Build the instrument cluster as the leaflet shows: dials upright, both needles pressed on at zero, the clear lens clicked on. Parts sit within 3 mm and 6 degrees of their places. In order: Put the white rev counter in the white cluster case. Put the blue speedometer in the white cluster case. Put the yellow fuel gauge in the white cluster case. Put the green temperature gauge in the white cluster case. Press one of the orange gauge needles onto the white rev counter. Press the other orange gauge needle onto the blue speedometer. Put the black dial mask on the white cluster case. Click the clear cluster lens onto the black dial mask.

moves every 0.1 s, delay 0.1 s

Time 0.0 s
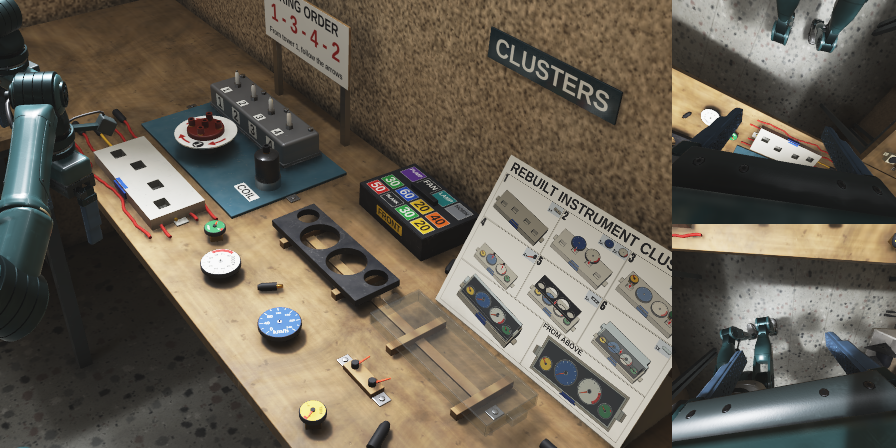C538 R397696494500600499578499437110e401668424 L363693555500600500422500562110e295658581

hold
B503498496
B510494486
B520487471
B530480457
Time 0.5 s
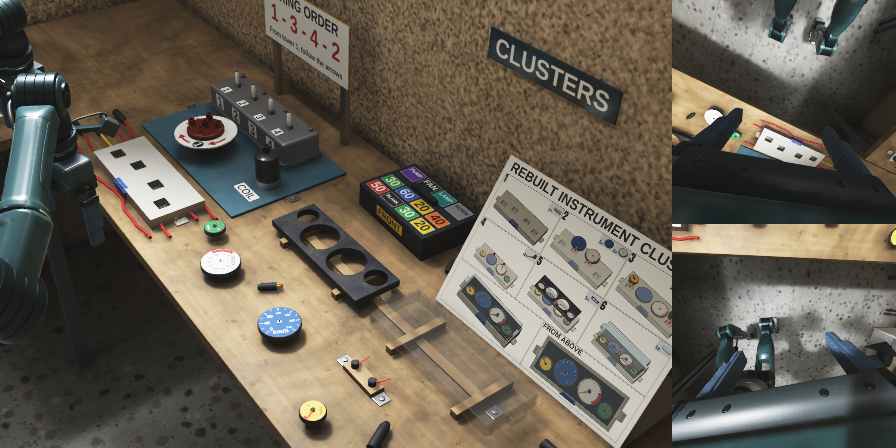C538 R400696492500600499576499435110e402668423 L368693554501600500423500564110e299658582

B539474446
B545470437
B549466430
B551464425
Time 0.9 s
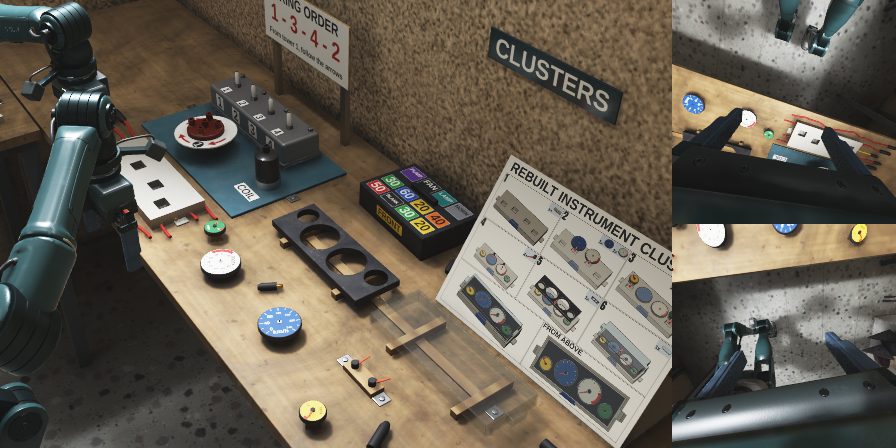C538 R420696478500600499564499423110e409668411 L398693545501600500435500576110e331658584

B552463425
B550465427
B546468433
B540472441
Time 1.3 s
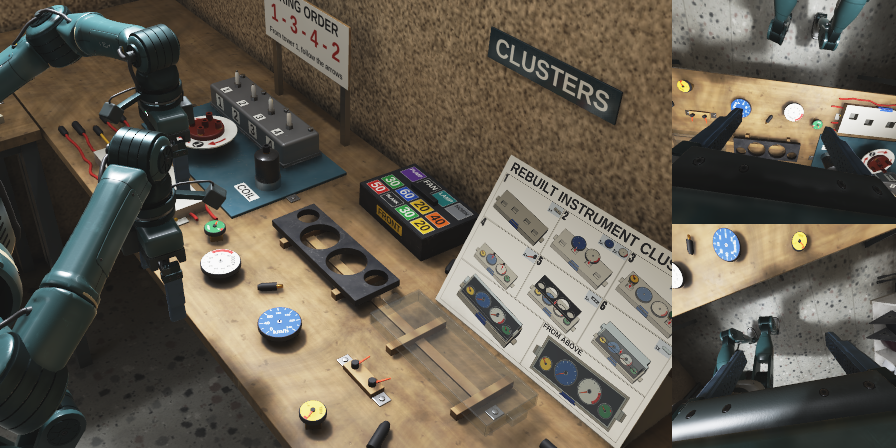C538 R441696455500600499546500411110e415668392 L435694525500600500454500589110e378658577

B534477451
B526483463
B516490477
hold
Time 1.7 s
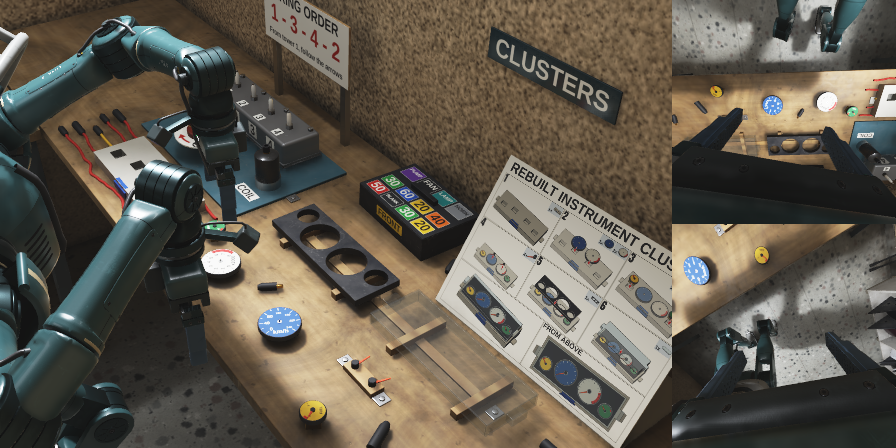C538 R451696439499600499533500406110e417668378 L454694508500600500466500594110e408658567

hold
hold
hold
hold
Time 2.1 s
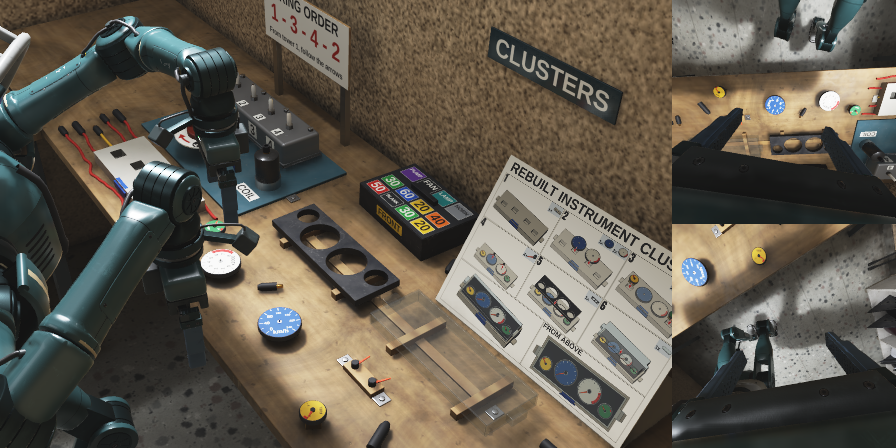C538 R451696438500600499533499406110e417668377 L454693508501600500467500594110e411658566

hold
hold
R506507504500505500497 L498508507500502500500
R514516508500511500489e510504504 L496518515500503500500
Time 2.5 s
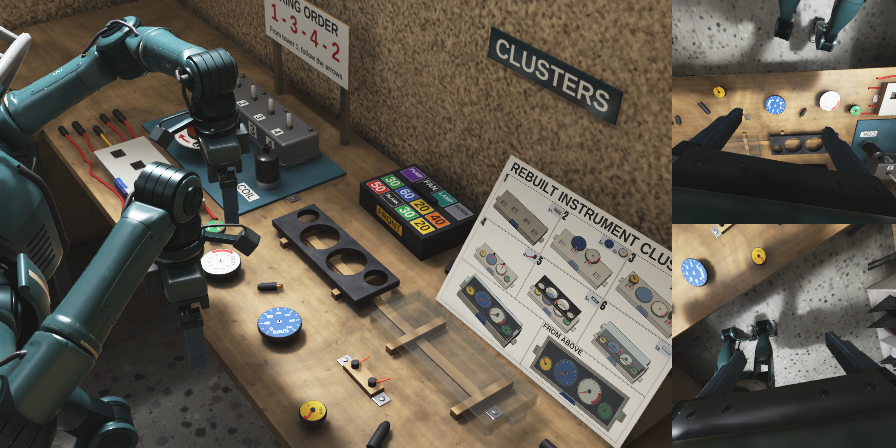C538 R451696438500600499532499405110e417668377 L454694508501600500467500594110e411658566

R523527513500518500500e517506508 L493529526500505500500
R530536517500524500491 L491537534500507500495
R535542521501528500500 L488544539500509501500
R538544522501530499490 L487547541500509501496
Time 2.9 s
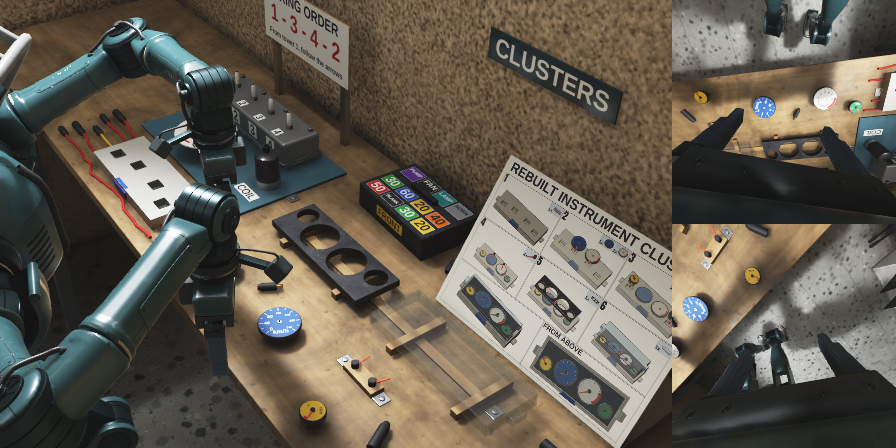C538 R461709444499600499503499400090e423669380 L451707520501600500475500597105e409663579

R539545522500530499500e527500522 L488548542500509500500
R539546522500530499491 L488548542500509500500
R539546522501531499500e530509527 L488548541500509501500
R537546521501530499496e529513528 L488548539500509501497
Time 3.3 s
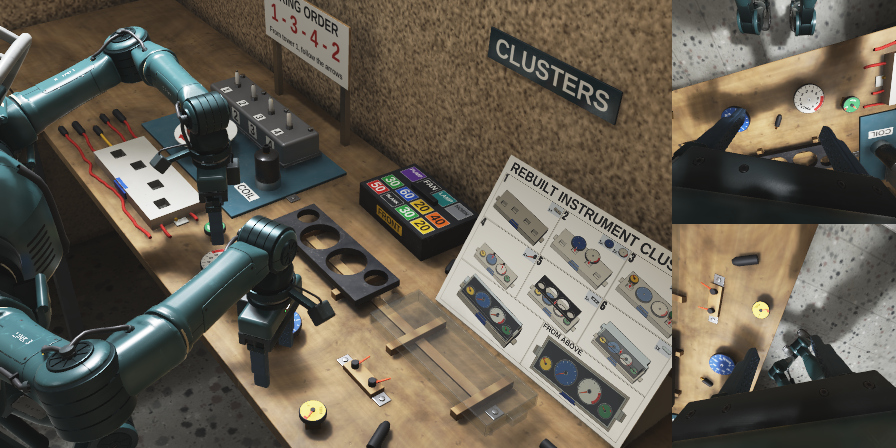C538 R477729454499600499460499408072e435668390 L446728538500600500489500599104e403676597

R529547516501523499500 L491548531500507500500
R520544511500515499500 L493545522500505500500e487520516
R511534505500508499500 L496535511e495513506
R505523502 L499524504
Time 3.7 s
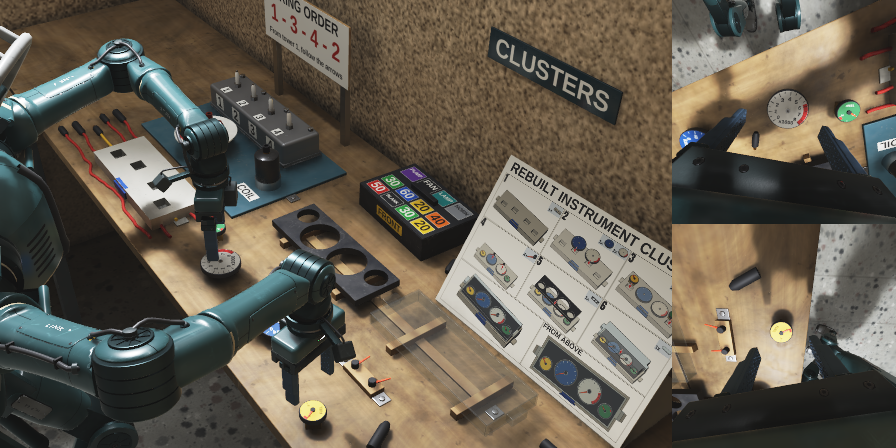C538 R488748460499600499435499424068e445674400 L442748550500600500498500600101e395686608

R501513500 L500513500
R501505500 L500504500
L500501500
R500500500
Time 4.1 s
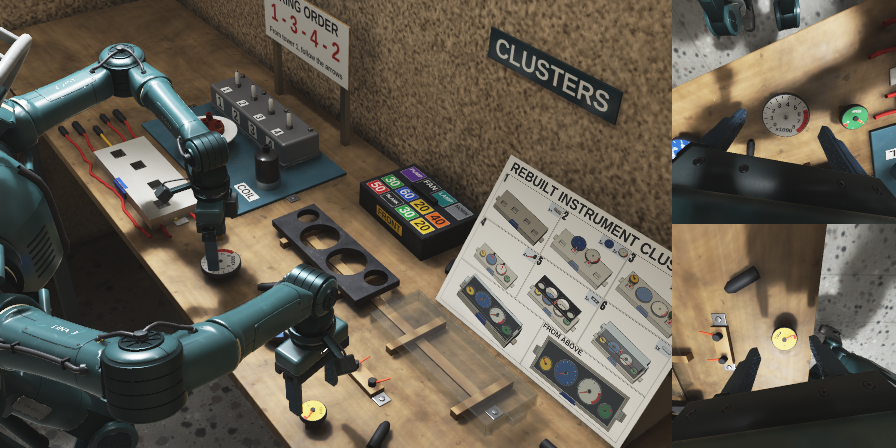C538 R489753460500600500434500425068e446676402 L442753550500600500498500600101e395689608

hold
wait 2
R499506501 L501509502
R498513501500500500495 L503518503500500500490
R498518502 L502522503
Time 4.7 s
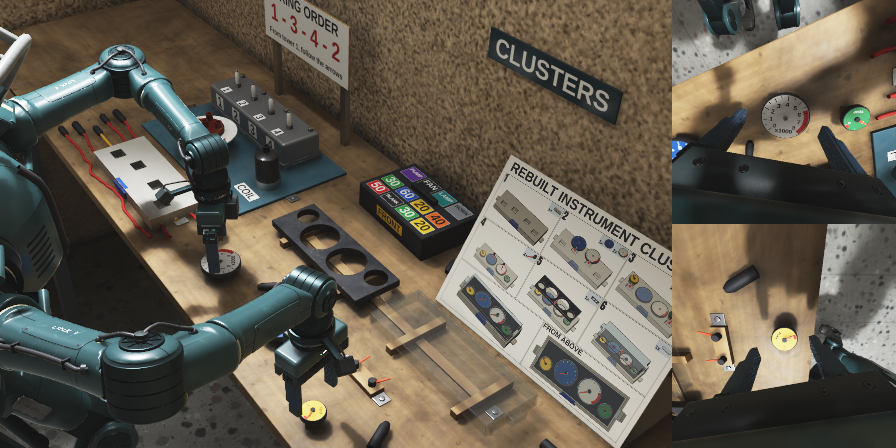C538 R488754461500600500434500425068e447676402 L442755551500600500498500600101e395690608

R499519501500500500489 L501519501
R499517501 L500511500
R500513500
R500507500
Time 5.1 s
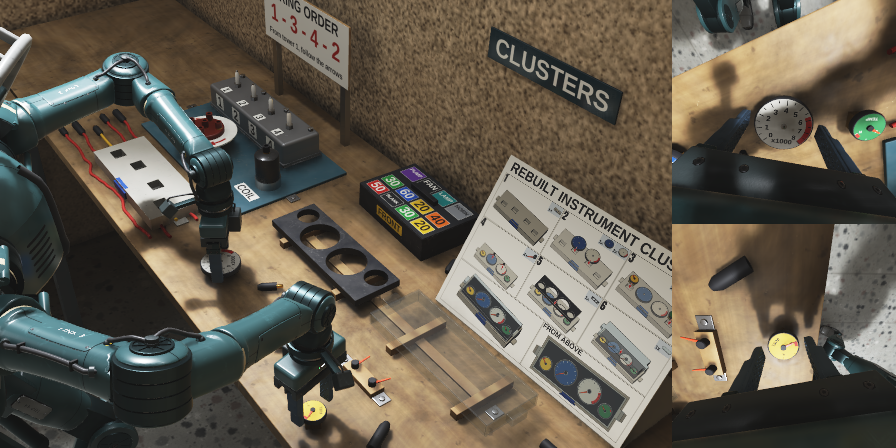C538 R488762461500600500434500425056e448679403 L443762551500600500498500600091e395694608

hold
R500500500
R500500500500500500475 L500500500500500500475
hold
hold
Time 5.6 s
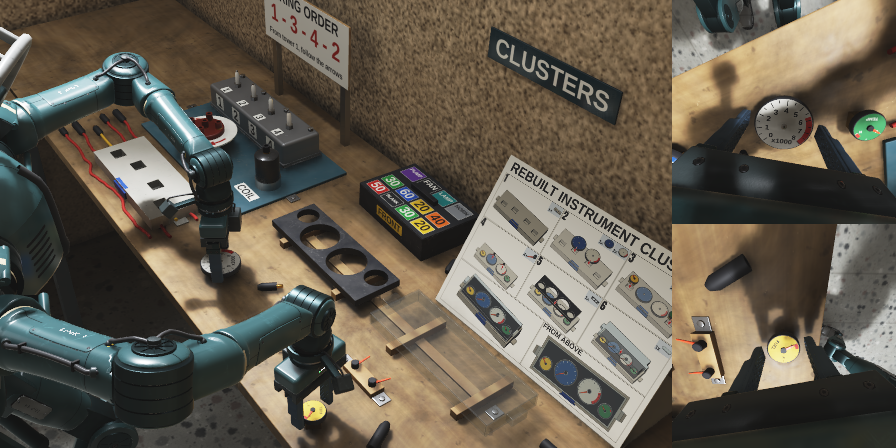C538 R488763461500600500434500425052e448680403 L443762551500600500498500600089e395694608

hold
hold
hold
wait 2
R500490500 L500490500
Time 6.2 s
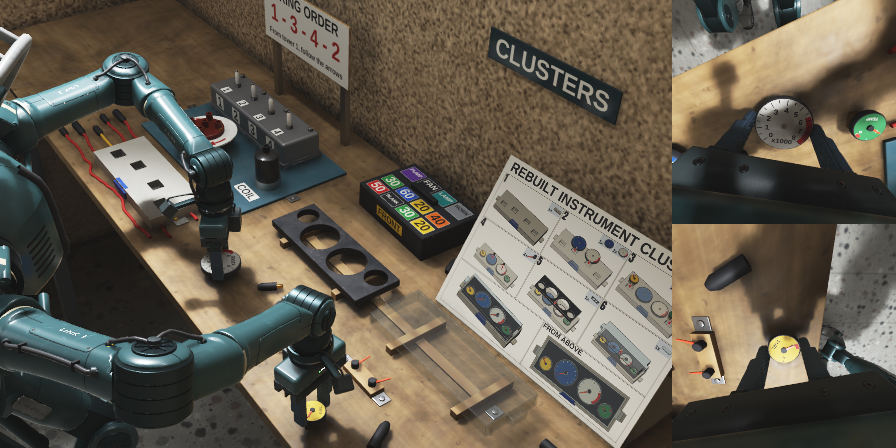C538 R488763461500600500434500425042e448680403 L443762551500600500498500600076e395694608

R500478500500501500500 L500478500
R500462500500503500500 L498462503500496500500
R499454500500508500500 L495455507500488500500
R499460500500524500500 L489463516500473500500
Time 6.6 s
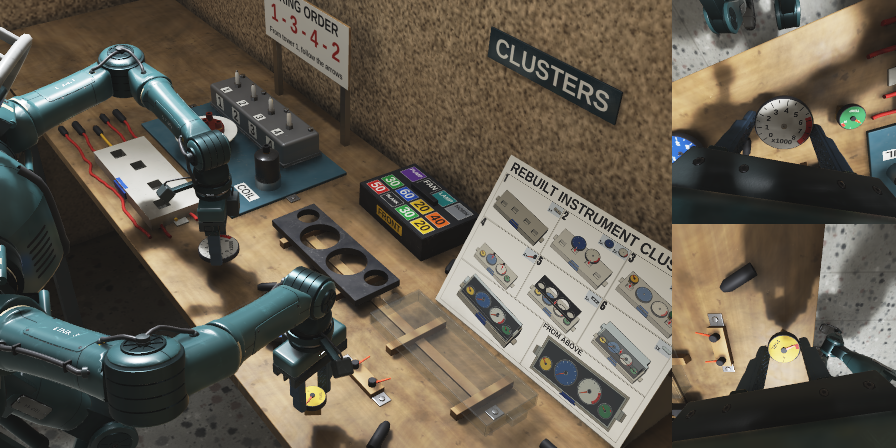C538 R488752461500600500431500427043e447677402 L442750552500600500494500600076e394690609

R499474500500540501500 L483478525500459501500e475488517
R500487500500547501500 L481491530500452501500e470492519
R500496501501549500500 L480497531500450500500
R500500500500550500500e499495501 L479500530500450500500
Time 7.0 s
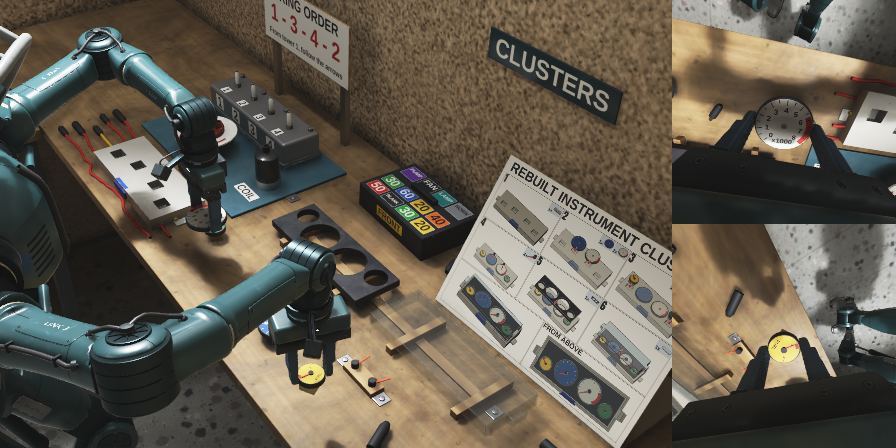C538 R488742461500600500403500476042e445672401 L435742563500600500438500579076e384684615

R500500500500549500500 L480500530501450501500
R500500501500549500500e500503498 L480500530501450501500
R500501500501549500500 L480500529500451501500
R500500499501550500500 L480500529500451500500
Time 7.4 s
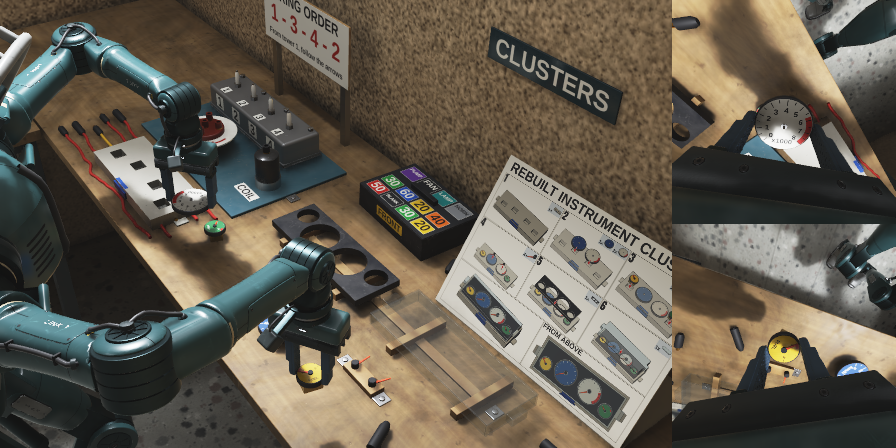C538 R488742461500600500412500547042e445672401 L426742576500600500401500516076e369685622

R500499500500550500500 L480500530501450500500
R500500500500549500500e500494503 L480500531501450501500
R500500500500549500500e500500500 L480499530500451501500
R500500500500550500500 L480499529500451500500
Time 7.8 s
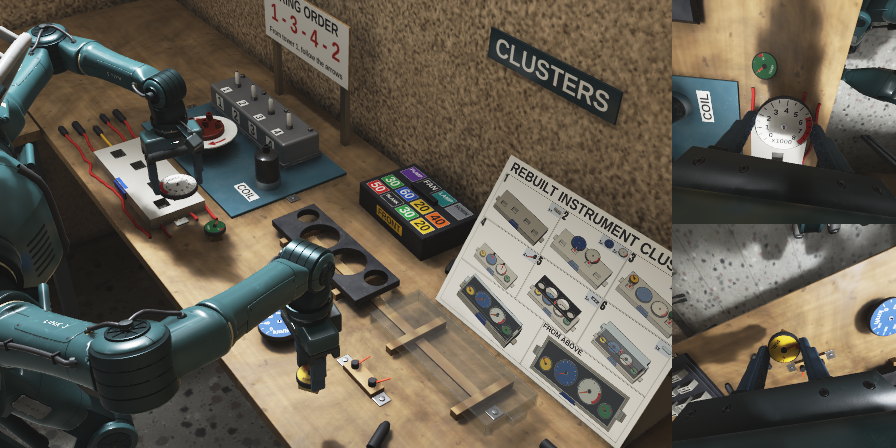C538 R488742461500600500466500594042e445671401 L417742589500600500416500446076e354687626

R500500500501550501500 L480500529500450500500
R500499500501549500500 L481500530500450501500
R500500500500548500500 L481500530501451501500
R500500500500545500500 L480500530501451501500
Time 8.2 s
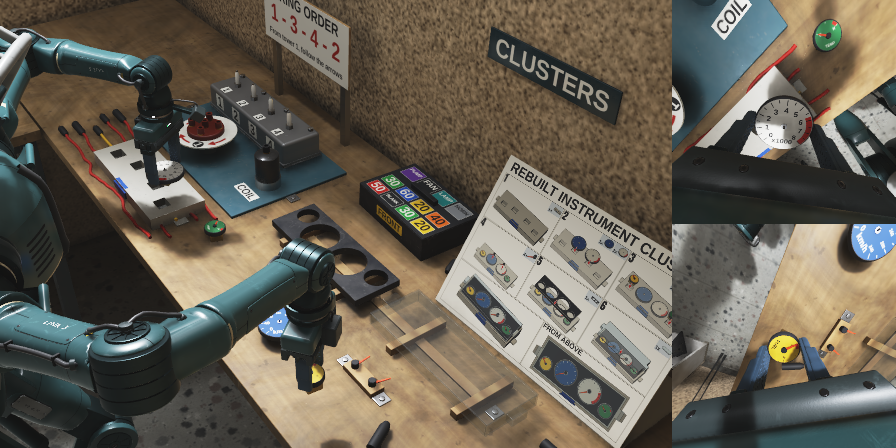C538 R488742461500600500537500593042e445672401 L409742601500600499474499403076e339690627

R500500500500541500500e500502499 L481502529500452500500
R499500500500531500500 L483512526500458500500
R500500500500520501500 L486523520500466501500
R501500500500510500500 L492525512501480501500
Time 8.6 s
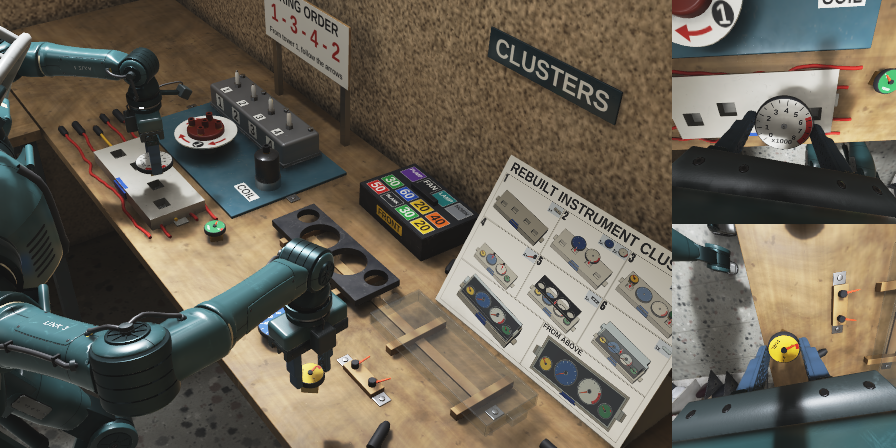C538 R488742461500600500579500561042e445672401 L401745613500600500539500408076e327693625

R500500500500504500500 L498519504501493500500
L500511500
L500505499
hold
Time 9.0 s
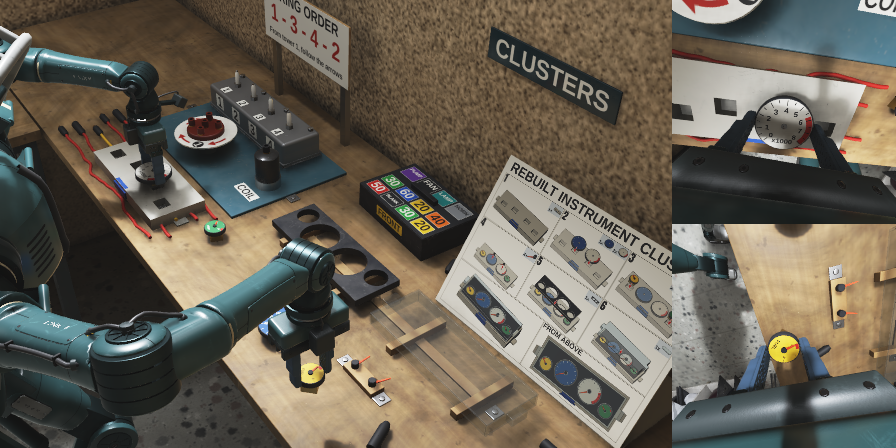C538 R488742461500600500583500556042e445672401 L399753615500600500550500413076e325694625

hold
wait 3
L500501500
L500503500500499499500
L500505500
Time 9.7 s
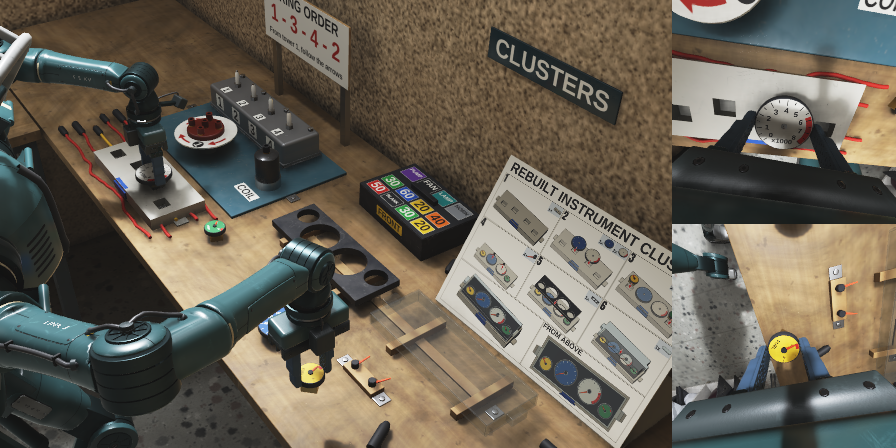C538 R488742461500600500583500556042e445672401 L400753615500600500550500413076e325694625

L500505500
L500505500501500500500
L500505500
L500505500
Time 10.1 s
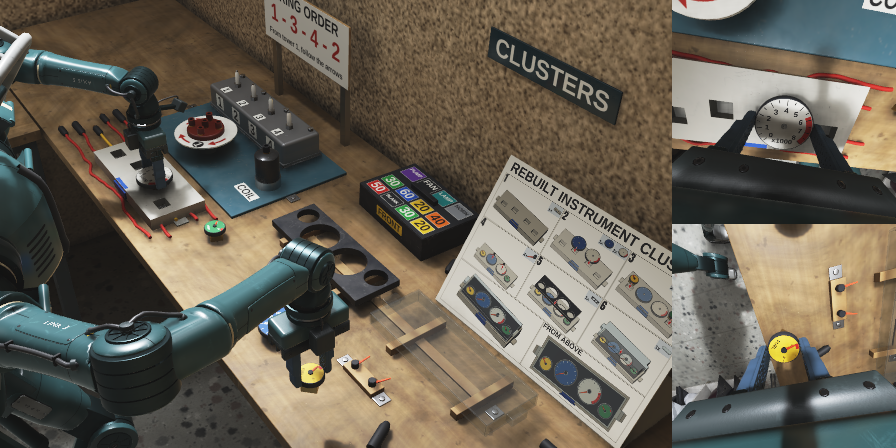C538 R488742461500600500583500556042e445672401 L400756615501600501550501414076e325694625

L500505500
L500505500
L500505500
L500505500
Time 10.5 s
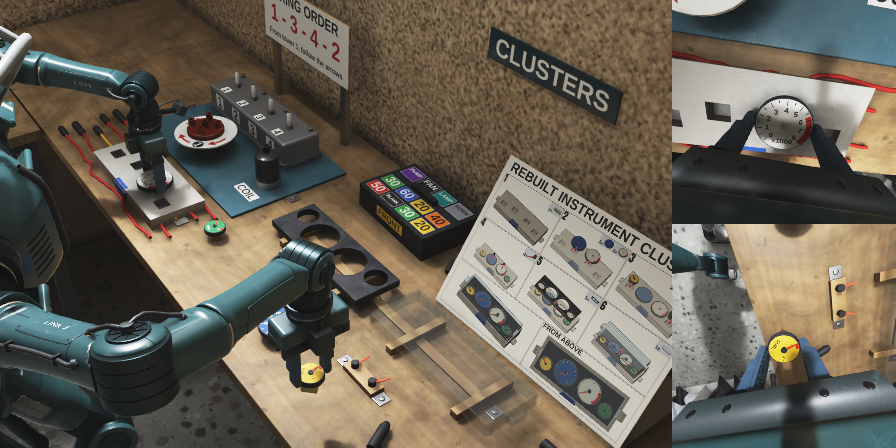C538 R488742461500600500583500556042e445672401 L400758615501600501550501414076e325694625

L500505500
L500503500
hold
hold
L500502500499500500514
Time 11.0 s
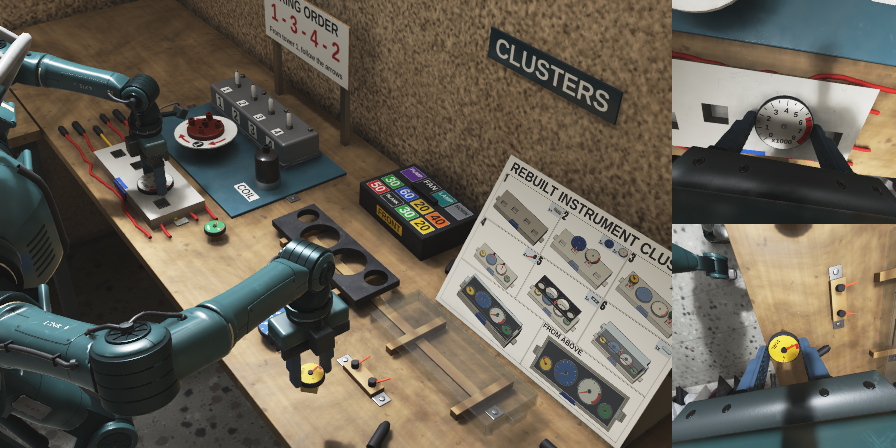C538 R488742461500600500583500556042e445672401 L400759615501600501550501414076e326694625

hold
hold
hold
hold
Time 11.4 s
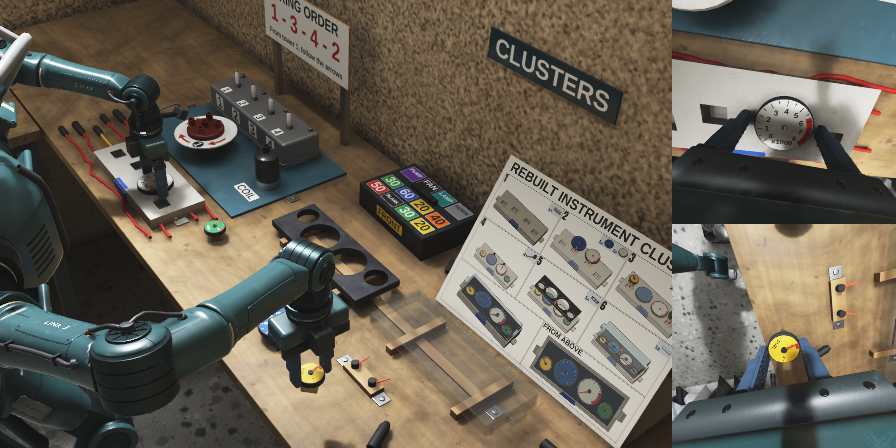C538 R488742461500600500583500556042e445672401 L400760615500600501550500413090e326694625

hold
L500494500
L500485500
L502473498
L505462493
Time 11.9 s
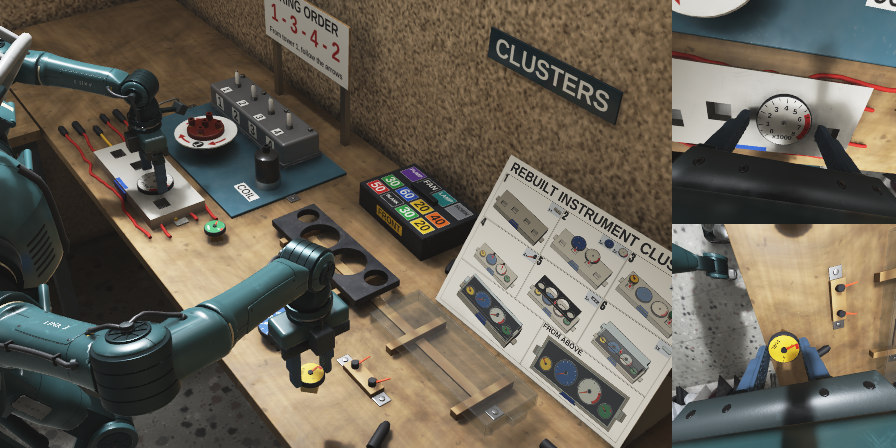C538 R488742461500600500583500556042e445672401 L400755615501600500550500414090e325694625

L513463481
Re500501500 L523475465e534488506
L531488454500499500503e547484505
L534495451
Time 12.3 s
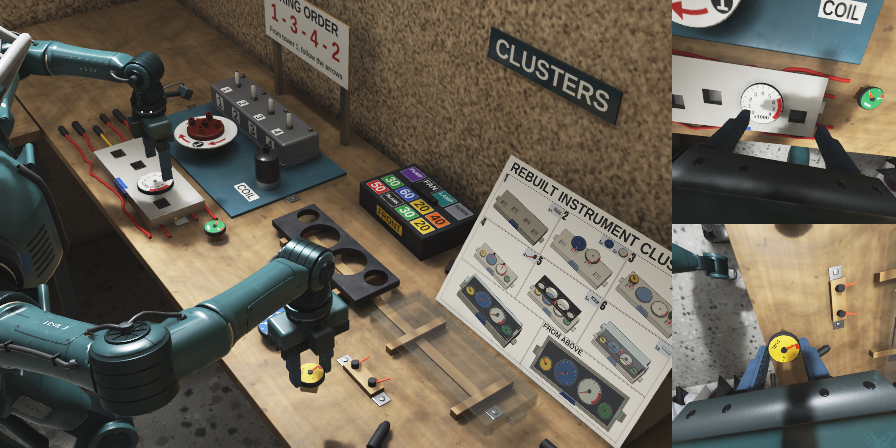C538 R488742461500600500583500556042e445672401 L407742604501600501550500414090e332691626

L534500449500499501500
L534501450
L534501450499499500500
L534500449e557490483
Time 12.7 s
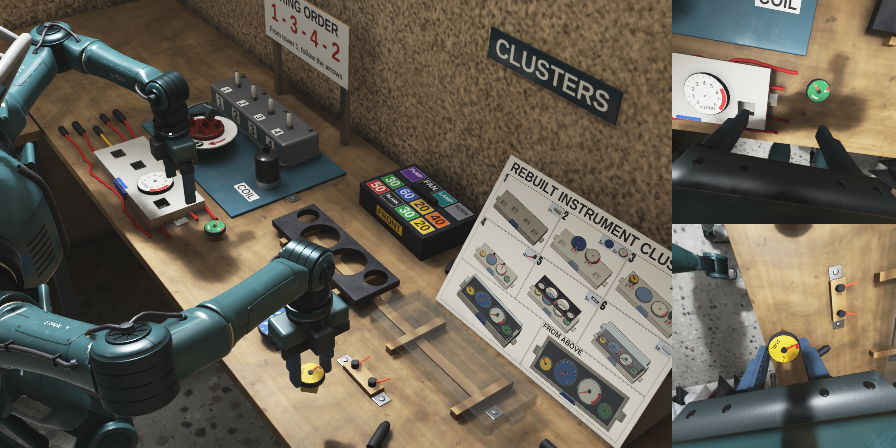C538 R488742461500600500583500556042e445672401 L422742583500600501551501414093e357686625

L534500450500499500503e558490477
L535500450500499500500e555492473
L534500449e552496469
L534500450500499499500e549496464
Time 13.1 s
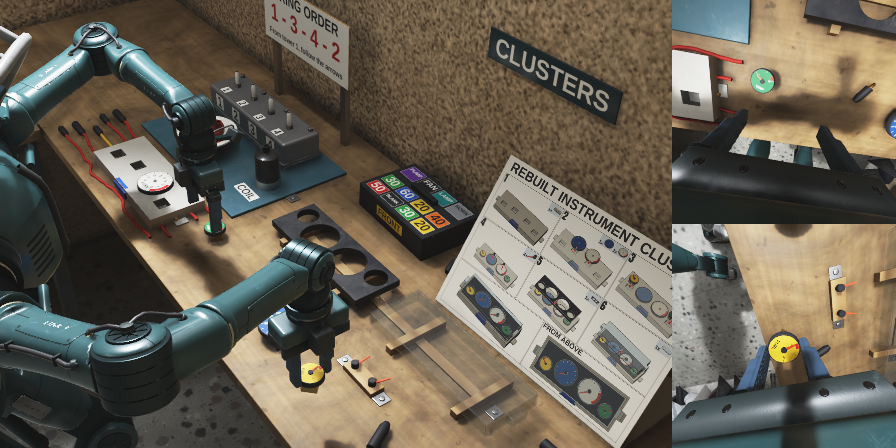C538 R488742461500600500583500556042e445672401 L437742561500600501553501415096e382682616

L535500450
L535500450499499500500
L534500450499499500500
L534500450500499499503
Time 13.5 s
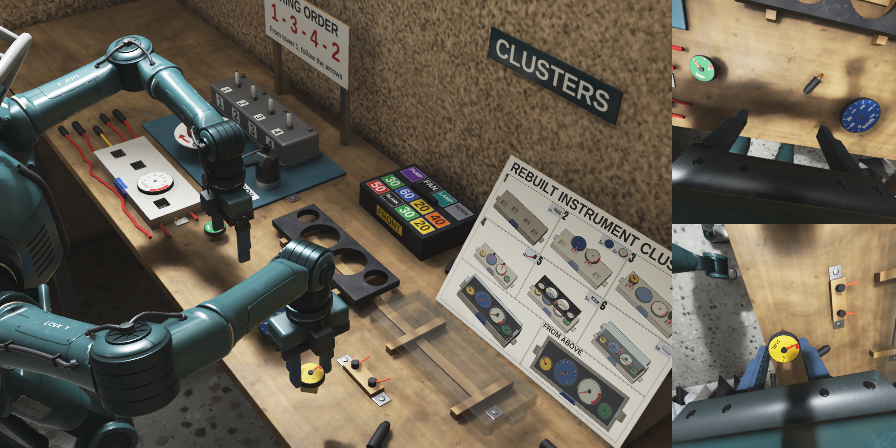C538 R488742461500600500583500556042e445672401 L452742539499600500554501416096e402681599

L535500450
L536500450
L532507455499499500500
L525519465
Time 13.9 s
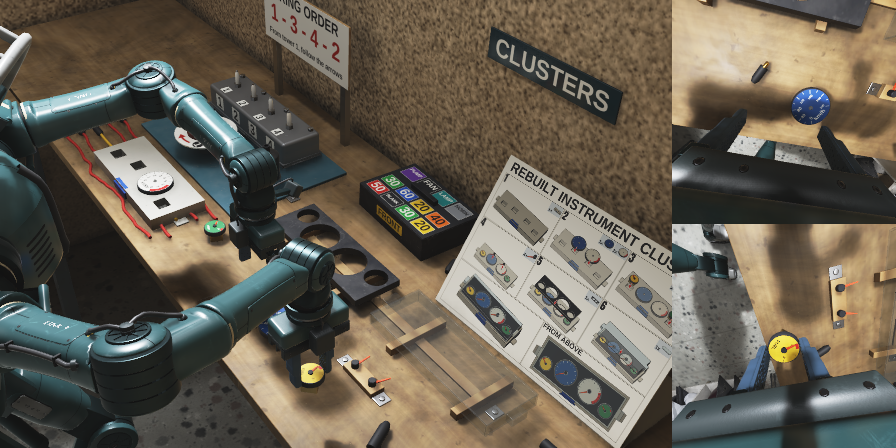C538 R488742461500600500583500556042e445672401 L467742518499600500555501416099e416683577

L516525478500500499500
L508523491
L503516499
L501508501
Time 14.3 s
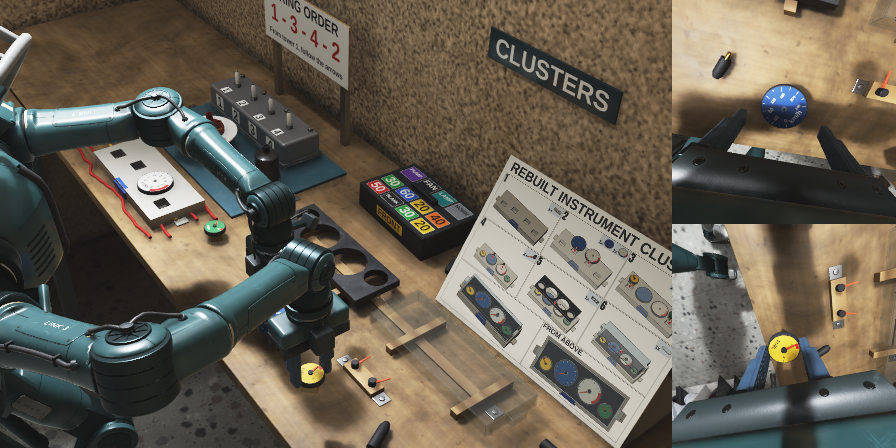C538 R488742461500600500583500556042e445672401 L472752509499600500556500417099e420689563

L500503501
hold
hold
hold
hold
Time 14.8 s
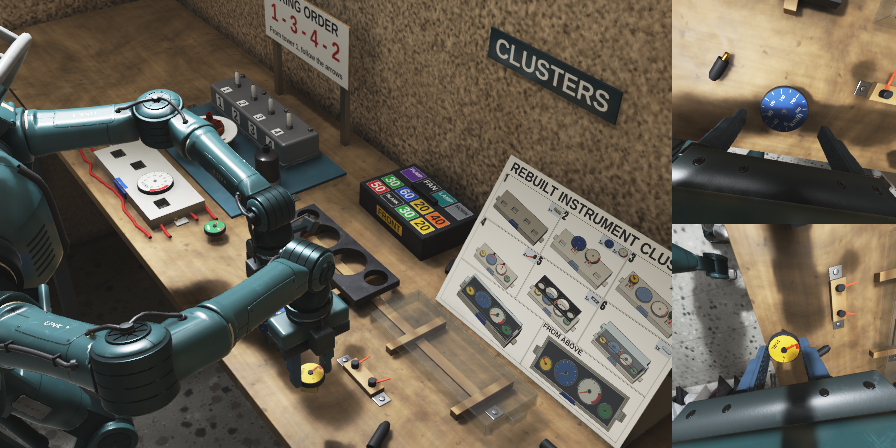C538 R488742461500600500583500556042e445672401 L472753509500600500555500417099e420690563

hold
L502509502
L504518504500500500491
L503522503
L501518501
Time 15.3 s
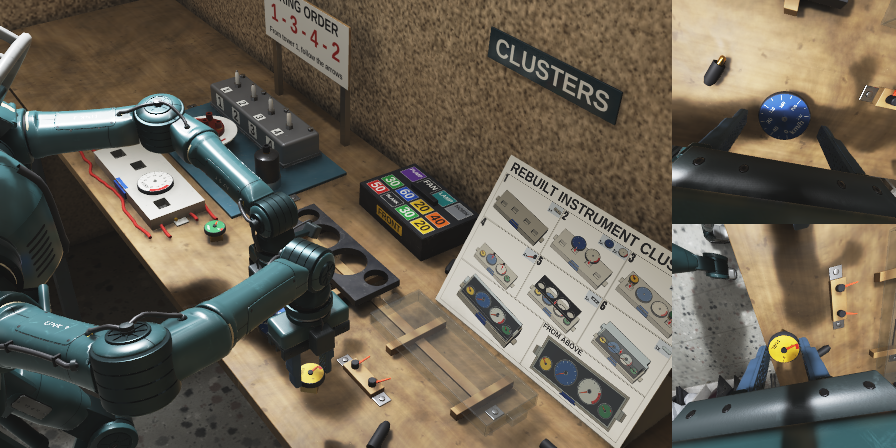C538 R488742461500600500583500556042e445672401 L473758511500600500555500417093e421692563

L500511500
hold
hold
L500500500500500500475
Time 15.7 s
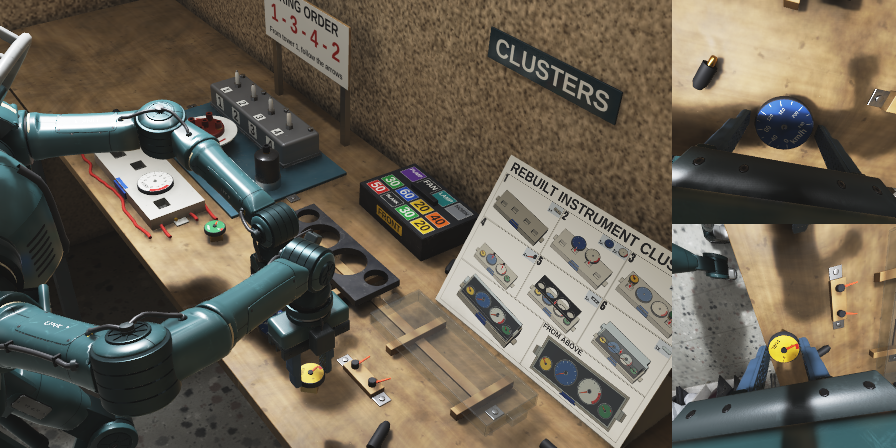C538 R488742461500600500583500556042e445672401 L474762511500600500555500417090e421695562

hold
hold
hold
hold
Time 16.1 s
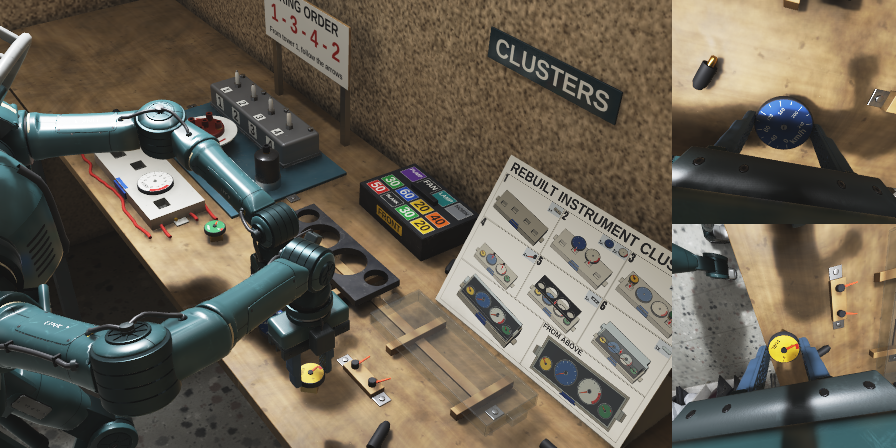C538 R488742461500600500583500556042e445672401 L474762511500600500555500417077e421695562

hold
R500491500 L500491500
R500480500 L500480500
R499469500 L500466500
R499464500 L500457500
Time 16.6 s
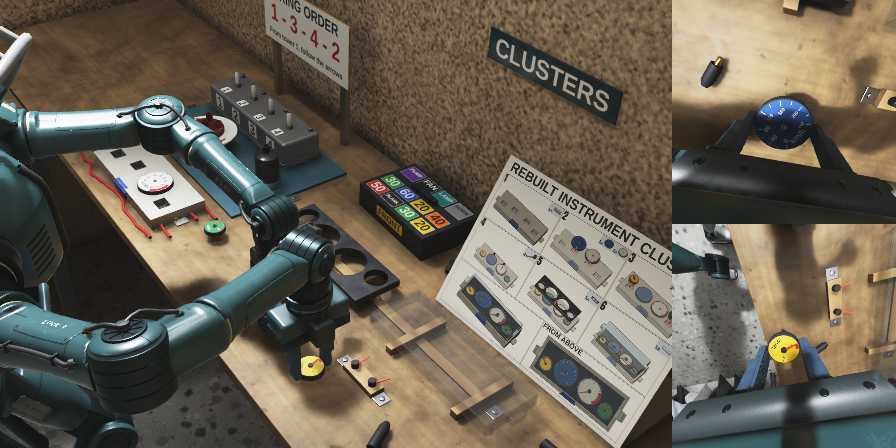C538 R488736461500600500583500557042e444671401 L474756511500600500555500417077e421692563

R500468500 L500453500
R500478500 L500456500
R500489500 L500466500
L500478500
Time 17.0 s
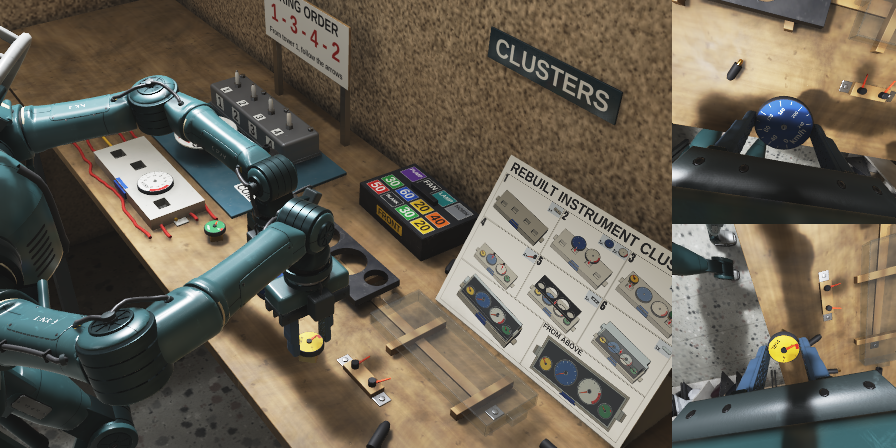C538 R488725461500600500583500556042e443667401 L474737511500600500555500417077e420683563

L500489500
hold
hold
hold
B500501503
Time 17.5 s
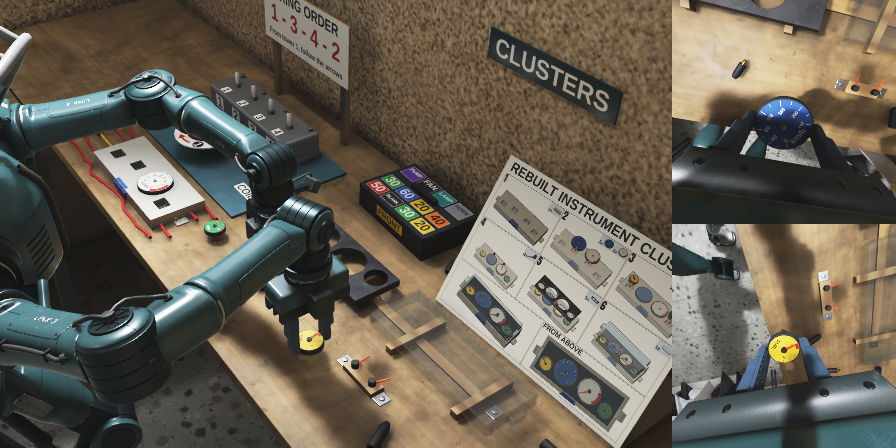C538 R488724461500600500583500556042e443667401 L473733511500600500555500417077e419680563

B502503510
B504506521
B506510533
B508514544
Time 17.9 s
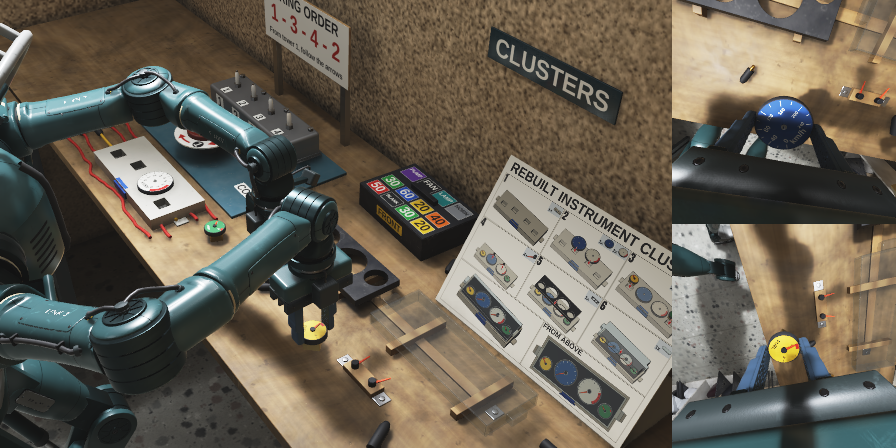C538 R489724469500600500580500560042e446667405 L473733518500600500559500419077e418680566

B510516554
B511518562
B512521569
B512523573
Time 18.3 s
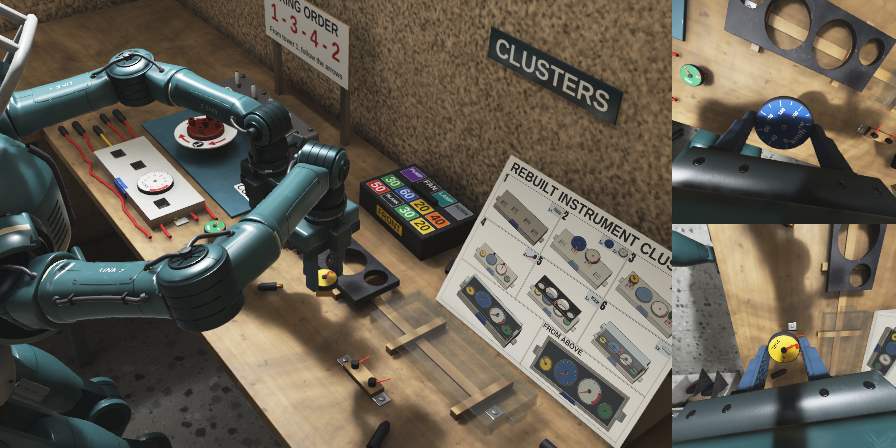C538 R493725500500600500569500572042e459667428 L468733546500600500572500430077e406680583

B513524577
R499499500501500500500 B514524579
B514524579
B513523578
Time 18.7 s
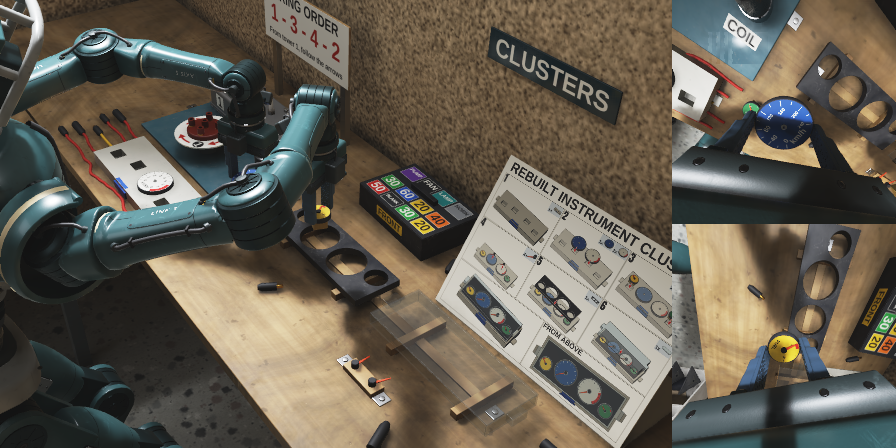C538 R488724544500600500551500586042e472667465 L454733583500600500586500449077e386680605

B512522574
B512521569
B511519562
B510516554
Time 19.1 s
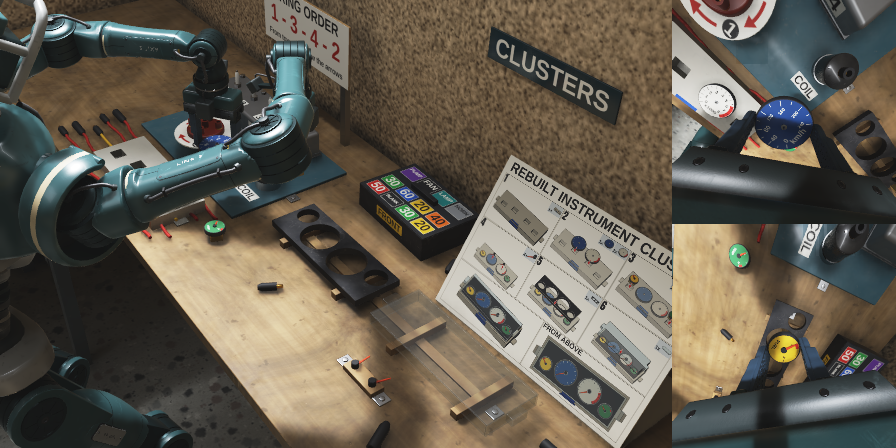C538 R475724583500600500531500595042e476667504 L433733614500600500595500468077e361680620

B508513545
B506510535
B504507524
B502504512
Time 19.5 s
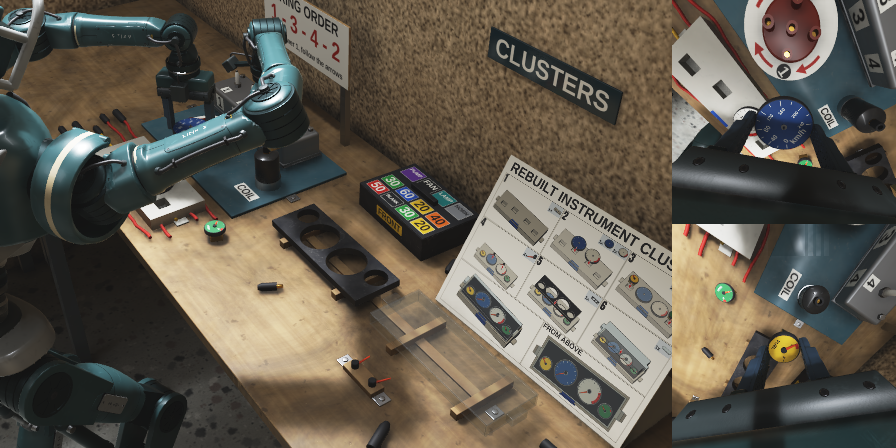C538 R463724604500600500518500598042e474667528 L418733629500600500598500480077e344680627

hold
hold
hold
hold
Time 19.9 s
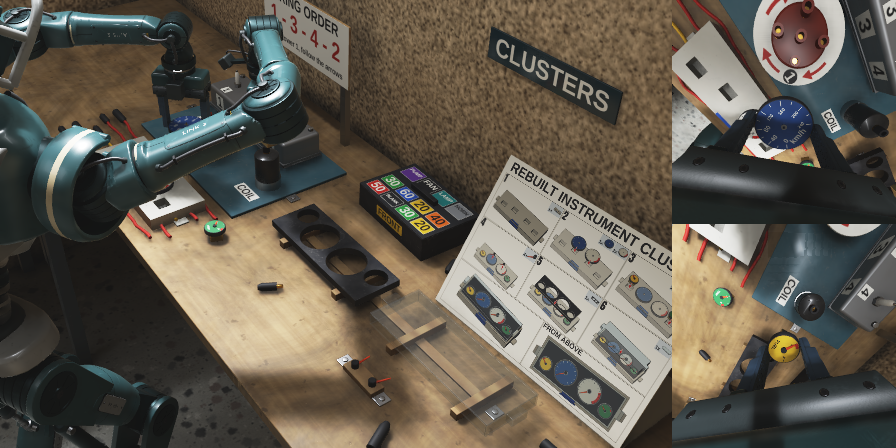C538 R462724606500600500517500598042e474667531 L417733630500600500598500481077e342680628

L499500500500501500500
L495501500500508500500
L490502501500518500500
L483504503500530500500
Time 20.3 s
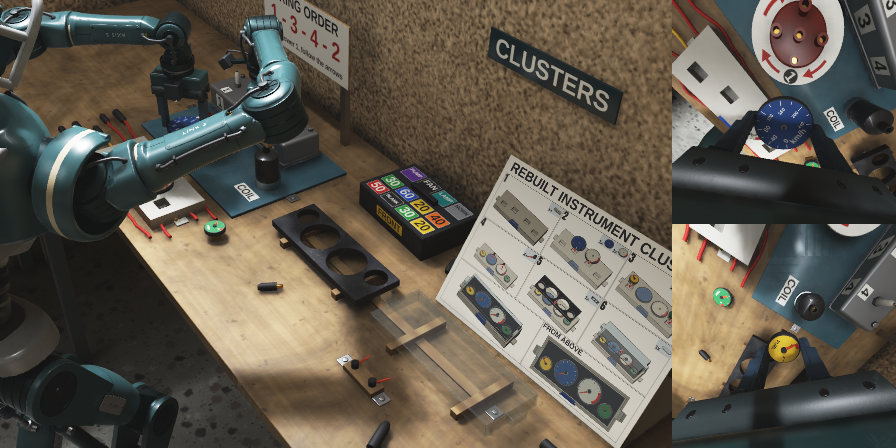C538 R462724606500600500517500598042e474667531 L415734631500600500596500473077e341680629

L477506503500540500500
L473508503499547500500
L472508503499551500500
L471508503499552500500
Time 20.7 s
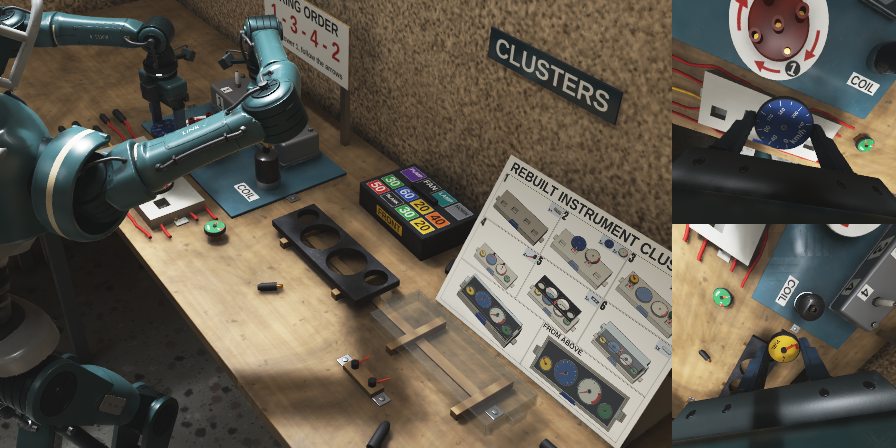C538 R462724606500600500517500598042e474667531 L405736632500600500564500423077e332682634

L471508503500552500500
L471508504500552500500
L472509503499551500500
L475518503499545500500
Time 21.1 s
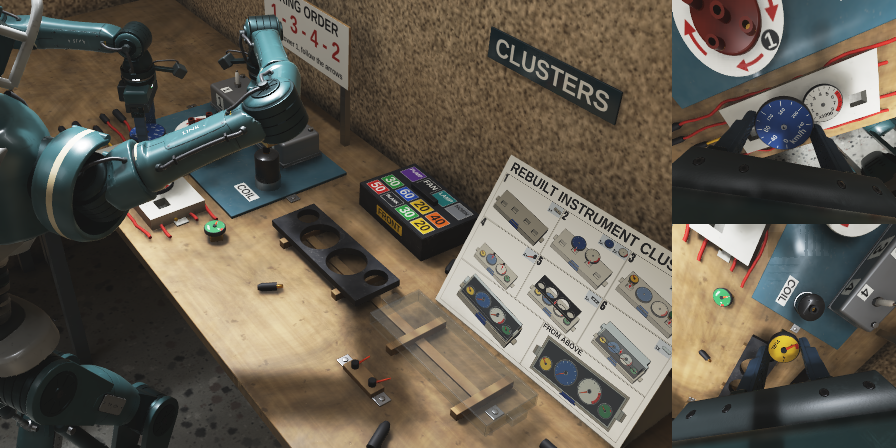C538 R462724606500600500517500598042e474667531 L393740633500600500492500400077e320685639

L480527502500536500500
L488528501500522500500
L496521500
L499512500500502500500
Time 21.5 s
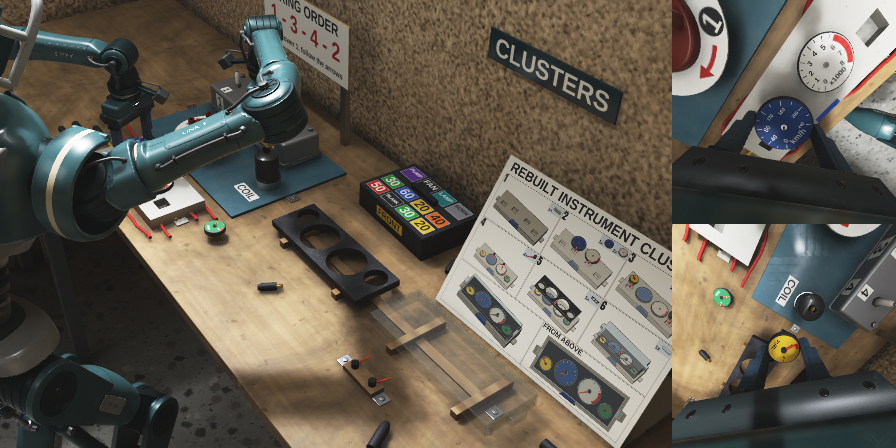C538 R462724606500600500517500598042e474667531 L386750634500600500450500414077e312691642

L500506500
hold
hold
hold
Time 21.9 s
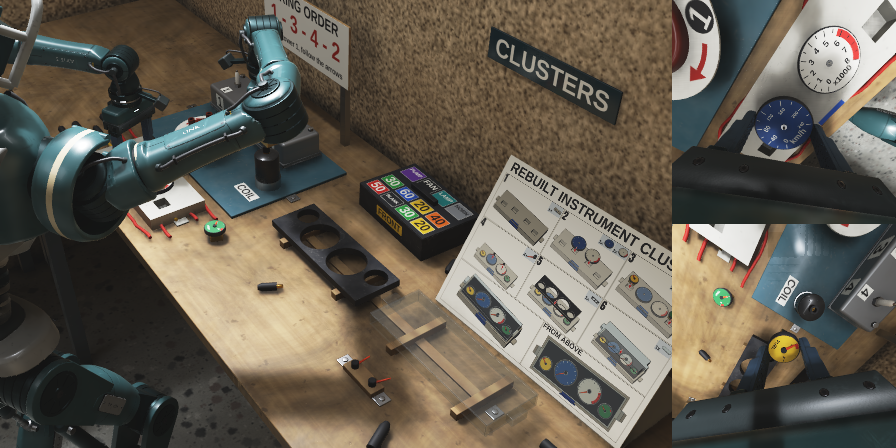C538 R462724606500600500517500598042e474667531 L386753634500600500449500414077e311693642

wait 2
L501500500
L501502499
L501504499501499500500
L501505499
L501505500
